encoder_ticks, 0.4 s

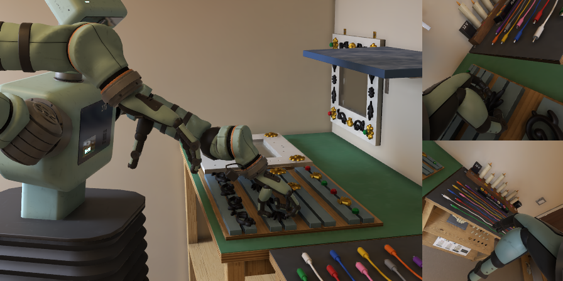R joints 56 133 -36 124 129 -60 41, 398 -395 262, 0 0 -100, 100 0 0, 81, tips 13 -10 103, 18 89 104, 3 90 105. L joints 66 21 -51 96 63 -118 109, 539 -5 18, 0 0 -100, -100 -4 0, 18, tips 14 -18 91, 14 -60 91, 5 -36 57. Torso joints 212. Base. Camera 638 -1148 495, -21 95 -24, 98 21 -3
2686,3562,1637,3458,3520,1367,2514,81,13,-10,103,18,89,104,3,90,105,2795,2284,1470,3142,2765,702,3287,18,14,-18,91,14,-60,91,5,-36,57,212,0,0,2048

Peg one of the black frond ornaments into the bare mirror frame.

2687,3563,1636,3459,3521,1368,2513,81,13,-10,103,18,89,104,3,90,105,2798,2285,1476,3148,2777,687,3292,3,14,-25,88,15,-52,89,5,-36,53,212,0,0,2048
